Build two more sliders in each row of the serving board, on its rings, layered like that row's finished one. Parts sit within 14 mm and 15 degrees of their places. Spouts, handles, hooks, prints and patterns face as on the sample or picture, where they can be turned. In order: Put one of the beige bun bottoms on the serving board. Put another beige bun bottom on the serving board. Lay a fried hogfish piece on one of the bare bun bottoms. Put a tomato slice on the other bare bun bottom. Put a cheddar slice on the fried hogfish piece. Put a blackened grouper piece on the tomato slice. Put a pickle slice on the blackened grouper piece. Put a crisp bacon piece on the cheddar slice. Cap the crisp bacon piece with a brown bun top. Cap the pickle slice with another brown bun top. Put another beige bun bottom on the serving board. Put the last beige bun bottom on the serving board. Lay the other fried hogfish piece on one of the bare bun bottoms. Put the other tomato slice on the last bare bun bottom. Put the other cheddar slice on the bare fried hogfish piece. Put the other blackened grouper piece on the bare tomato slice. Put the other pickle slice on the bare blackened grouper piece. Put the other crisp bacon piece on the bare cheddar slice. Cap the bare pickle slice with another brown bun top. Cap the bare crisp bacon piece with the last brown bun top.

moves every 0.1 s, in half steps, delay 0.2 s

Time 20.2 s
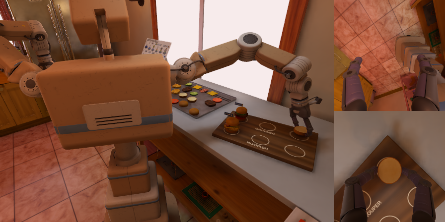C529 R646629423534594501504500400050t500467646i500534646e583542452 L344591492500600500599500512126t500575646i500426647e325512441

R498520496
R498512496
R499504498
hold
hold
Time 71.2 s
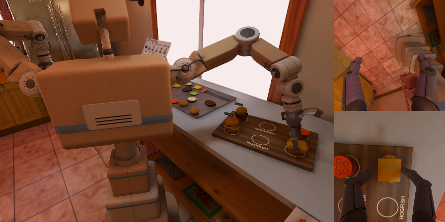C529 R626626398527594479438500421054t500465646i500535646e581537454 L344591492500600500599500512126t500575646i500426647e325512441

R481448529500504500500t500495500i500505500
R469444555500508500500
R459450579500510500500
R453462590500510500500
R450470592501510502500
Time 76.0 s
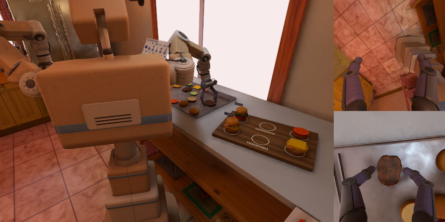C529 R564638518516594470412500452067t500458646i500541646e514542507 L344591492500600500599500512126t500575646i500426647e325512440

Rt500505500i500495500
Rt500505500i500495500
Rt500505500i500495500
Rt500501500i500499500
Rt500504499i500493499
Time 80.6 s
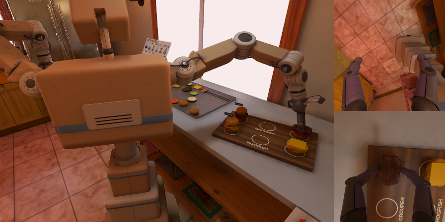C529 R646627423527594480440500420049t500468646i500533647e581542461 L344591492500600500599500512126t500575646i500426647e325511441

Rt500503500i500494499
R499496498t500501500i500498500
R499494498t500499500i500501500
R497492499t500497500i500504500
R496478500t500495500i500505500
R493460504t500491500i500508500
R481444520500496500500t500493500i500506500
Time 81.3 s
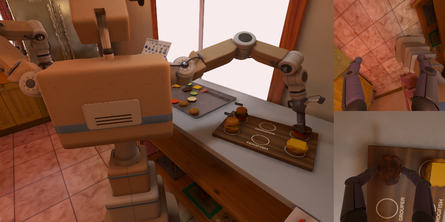C529 R646626423527594480440500420053t500465646i500535647e581541461 L344591492500600500599500512126t500575646i500426647e325511441

R465438542500494500500t500496500
R451450562500492500500i500501500e449458563
R440468577500492500500e440464572
R434476584498492501500
R434478584499490503500
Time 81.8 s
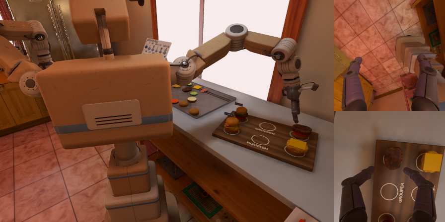C529 R636613437529594482444501417067t500458646i500541647e570532475 L344591492500600500599500512126t500575646i500426647e325512441

R434480584501490502500
R434480584501490502500
R435480581501492502500
R433478582501492502500
R434478584501490502500
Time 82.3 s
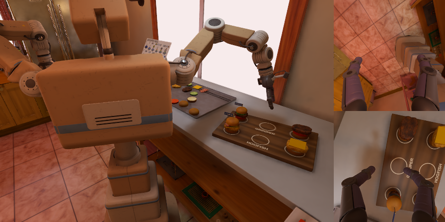C529 R620609458531594484452500412067t500458646i500541647e549528492 L344591492500600500599500512126t500575646i500426647e325511441

R435480586501490502500
R434490584500490500500
R434498584500490500500
R436506583501490502500e427504514
R438514582501490502500e431506510
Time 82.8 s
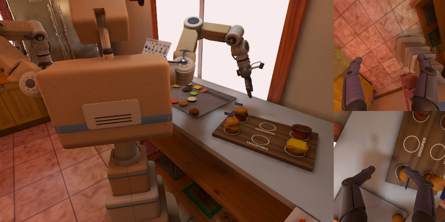C529 R603605481532594486460501408067t500458646i500541647e525528501 L344591492500600500599500512126t500575646i500426647e325511441

R438518582501490502500
R436518583501490502500
R437518585500490500500
R438518582500492500500
R436520583501490502500
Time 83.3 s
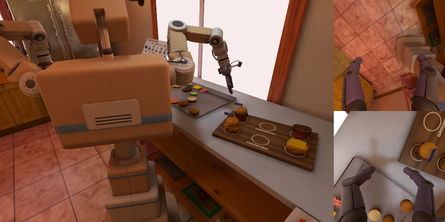C529 R584610507533594489469500405067t500458646i500541647e508531503 L344591492500600500599500512126t500575646i500426647e325512440

R436518583503490501500
R438518582503490501500
R438518582501490502500
R437520585501490502500
R437520585503490501500
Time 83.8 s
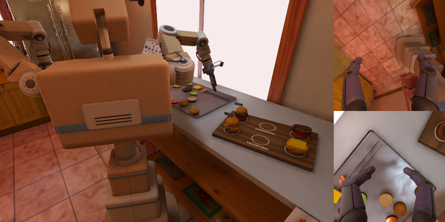C529 R568615528534594492477500403067t500458646i500541647e499536504 L343591492500600500599500512126t500575646i500426647e325512440

R439518584502490499500
R438518582502490499500
R442522578501490502500
R450528570501492502500
R463530552503494501500
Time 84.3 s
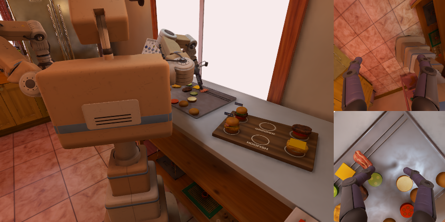C529 R549622553535594495487499401067t500458646i500541647e502541506 L343591492500600500599500512126t500575646i500426647e325512440

R478528531503496501500
R490516512
hold
hold
R503498496
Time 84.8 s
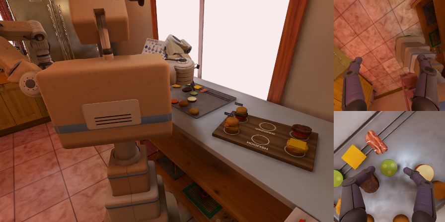C529 R543628561535594496489500401067t500458646i500541647e506547508 L343591492500600500599500512126t500575646i500426647e325512440

R503500496
R503516496
R502532495
R502540495
R502538495
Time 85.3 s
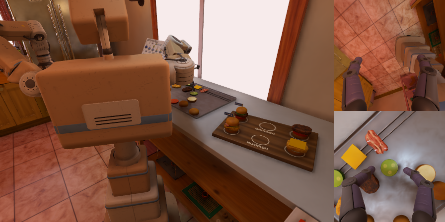C529 R543631561534594496490500401067t500458646i500541647e507549508 L343591492500600500599500512126t500575646i500426647e325512440

R500528496501498502500
R501518497
R501506497
hold
hold
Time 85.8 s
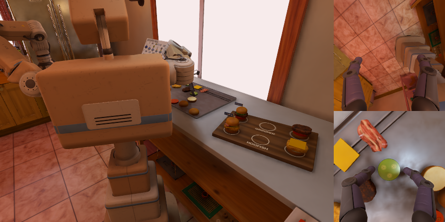C529 R543638561534594497490500400067t500458646i500542647e507554509 L343591492500600500599500512126t500575646i500426647e325512440

R501502497t500505500i500495500
hold
Rt500505500
Rt500505500i500495500
Rt500505500i500495500
Rt500505500
Rt500505500i500495500
Rt500505500i500495500
Rt500505500
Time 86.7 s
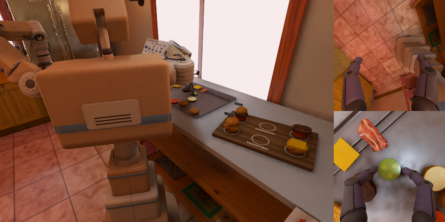C529 R543638561534594497490500400056t500465646i500538646e507554509 L343591492500600500599500512126t500575646i500426647e325512440

Rt500506499i500500501
Rt500502499i500497500
Rt500504499i500494499
R504500494t500503499
R502488495i500493499
R502470495i500494500
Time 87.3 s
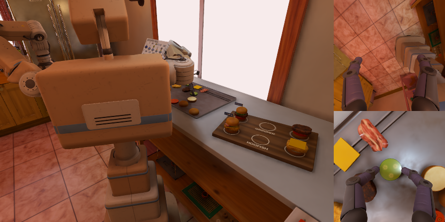C529 R543638561534594497490500400050t500469646i500536646e507554509 L343591492500600500599500512126t500575646i500426647e325512440

R504446494
R510430484
R527430460
R544440436t500504499i500494499e467450483
R555458422e468464485
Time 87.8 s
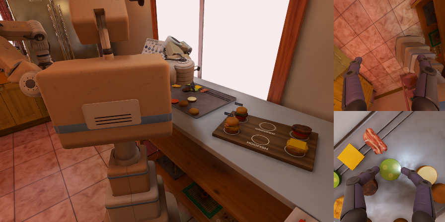C529 R545627559534594497491501400049t500469646i500535647e503544507 L343591492500600500599500512126t500575646i500426647e325512440

R562470413e477480489
R564478413e488488493
R564480413e497488495
R566478412
R564478413
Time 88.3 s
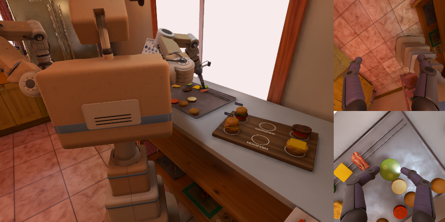C529 R562617535534594498491501400048t500470646i500534646e497537503 L343591492500600500599500512126t500575646i500426647e325512440

R565478410499498498500
R566478412
R564478413
R566478412
R566478412e559478498
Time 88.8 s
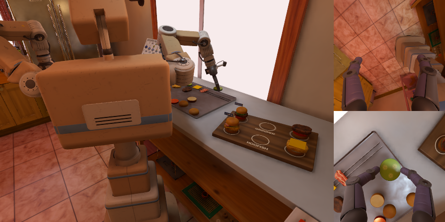C529 R579611512534594498492501400048t500470645i500534646e503533503 L343591492500600500599500512126t500575646i500426647e325512440

R564478413
R564478413
R562480413
R564482413
R564488413500498500500
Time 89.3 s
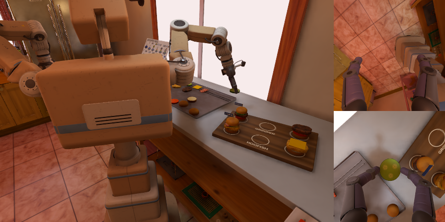C529 R595606491534594498492501400047t500470645i500534646e522527501 L344591492500600500599500512126t500575646i500426647e325512440

R564498413
R564504413
R562508413
R561510412499500498500e582502453
R563510411e580502445
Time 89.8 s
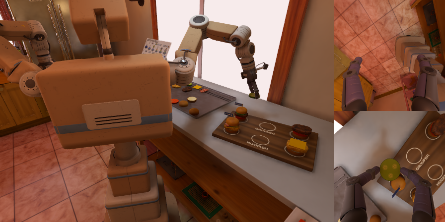C529 R613606468534594498493501400047t500470645i500534646e546525492 L344591492500600500599500512126t500575646i500426647e325512440

R562510413
R562512413
R564512413
R564510413
R560512414499498498500
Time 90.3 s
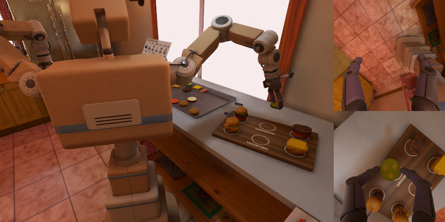C529 R632610442534594498493500400047t500470645i500534646e568528474 L344591492500600500599500512126t500575646i500426647e325512441

R553518422
R544524436
R531526458
R516524474
R505514488
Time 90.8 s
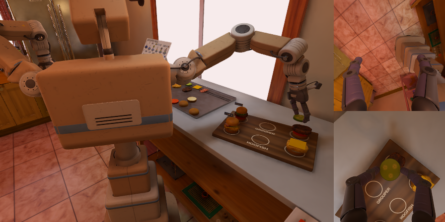C529 R645616424533594498494500400047t500470645i500534646e581536456 L344591492500600500599500512126t500575646i500426647e325512441

hold
hold
hold
hold
hold
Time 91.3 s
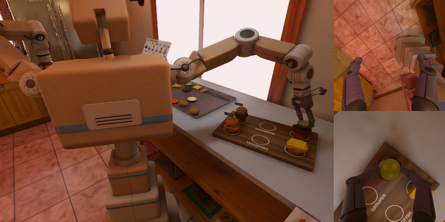C529 R647619423534594498494500400047t500470645i500534646e582538455 L344591492500600500599500512126t500575646i500426647e325512441

hold
R496494497
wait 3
R496510497
R496520497
R497518499
